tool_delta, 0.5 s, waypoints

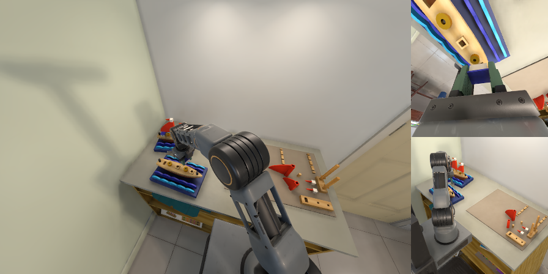R -104 585 414, 0 100 0, 68 0 74, 35. Base. Camera 1556, 0 71 70, 100 0 0

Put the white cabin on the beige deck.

R601448510500501461465 B500500500
